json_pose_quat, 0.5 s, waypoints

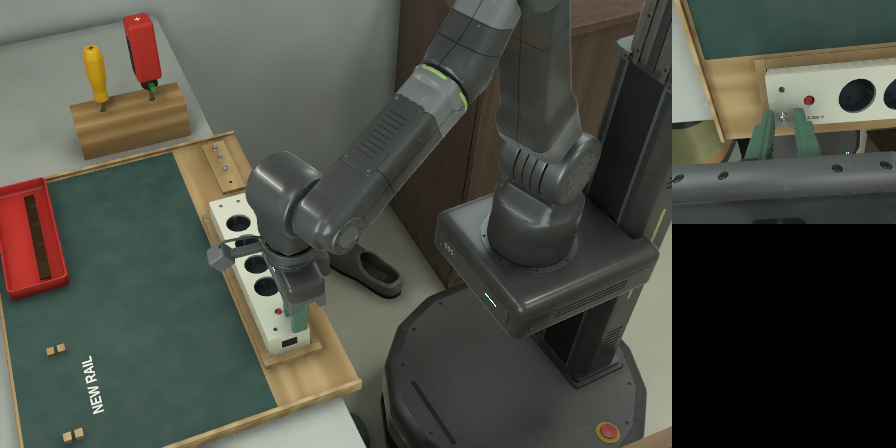R 536 85 70, -1 0 -100, -8 -100 0, 19. Camera 789 701 910, -32 -63 -71, -89 45 0
{"arm": {"position": [0.536, 0.085, 0.070], "rotation": [0.001, -0.999, 0.039, 0.003], "gripper": 0.019}}

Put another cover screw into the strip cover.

{"arm": {"position": [0.534, 0.080, 0.090], "rotation": [0.003, -0.999, 0.038, 0.001]}}
